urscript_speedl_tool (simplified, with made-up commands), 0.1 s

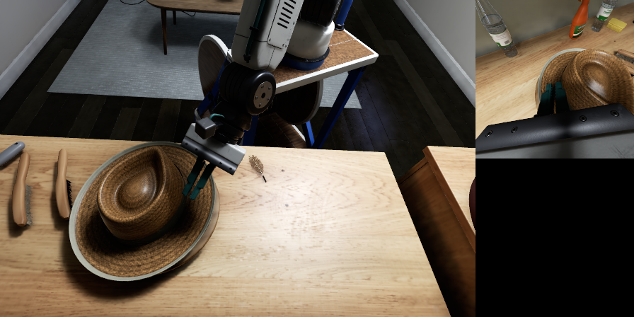R -65 438 221, -44 66 -61, -89 -22 40, 6. Camera 599, 5 82 57, 100 -6 0

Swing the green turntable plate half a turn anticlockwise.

speedl(in_tool([-0.136, -0.166, -0.018, 0.01, 0.03, 0.53]), a=5)
rq_move(255)
